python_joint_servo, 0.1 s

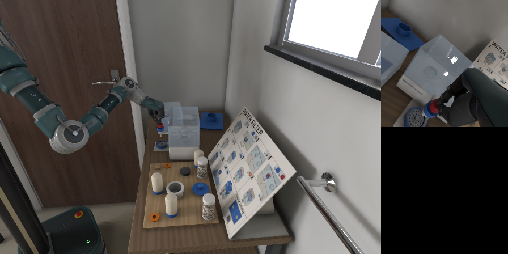R joints 20 29 -28 104 -3 -84 60, 571 -221 153, 13 -6 -99, 85 -51 14, 0, tips 13 39 123, 19 49 125, 6 44 64, -10 42 57, -22 41 52. Torso joints 793. Base. Camera 138 -1043 628, 53 70 -49, 80 -60 0
arm.servo_j([0.346, 0.510, -0.484, 1.819, -0.059, -1.459, 1.043])
arm.gripper.move(0.000)
arm.move_thumb(0.013, 0.039, 0.123)
arm.move_index(0.019, 0.049, 0.125)
arm.move_middle(0.006, 0.044, 0.064)
arm.move_ring(-0.010, 0.042, 0.057)
arm.move_little(-0.022, 0.041, 0.052)
torso.move(0.793)
base.move(0.000, 0.000, 0.000)

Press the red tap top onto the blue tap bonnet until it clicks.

arm.servo_j([0.352, 0.512, -0.480, 1.831, -0.054, -1.474, 1.036])
arm.move_thumb(0.013, 0.042, 0.122)
arm.move_index(0.019, 0.052, 0.125)
arm.move_middle(0.006, 0.044, 0.067)
arm.move_ring(-0.010, 0.042, 0.058)
arm.move_little(-0.021, 0.041, 0.053)
